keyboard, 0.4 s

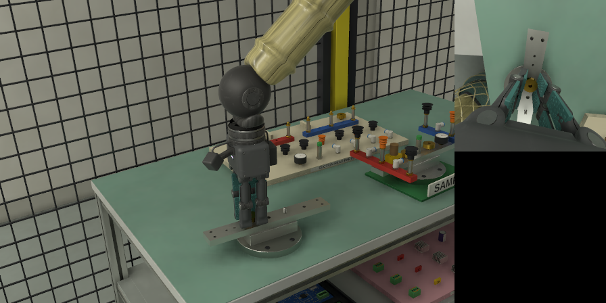R 9 500 841, -1 100 0, -27 0 96, 21. Base. Camera 570, -3 41 91, 100 7 0

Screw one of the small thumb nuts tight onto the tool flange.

> e39 x21
